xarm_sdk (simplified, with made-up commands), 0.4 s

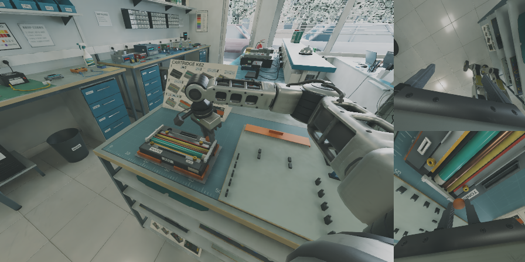R 472 -253 90, 4 -26 -97, 98 21 -1, 26. L 334 390 221, 0 0 -100, 0 -100 0, 110. Base. Head -25 37. Camera 119 -37 427, 72 -34 -60, -42 -91 0
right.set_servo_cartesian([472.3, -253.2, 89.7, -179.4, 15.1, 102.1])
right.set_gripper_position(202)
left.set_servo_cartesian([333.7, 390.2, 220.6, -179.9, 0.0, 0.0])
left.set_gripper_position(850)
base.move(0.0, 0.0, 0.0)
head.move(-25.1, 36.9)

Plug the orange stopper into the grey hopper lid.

right.set_servo_cartesian([557.1, -196.0, 88.7, -179.9, 15.0, 116.4])
right.set_gripper_position(11)
left.set_servo_cartesian([333.7, 390.3, 220.4, -180.0, 0.0, 0.0])
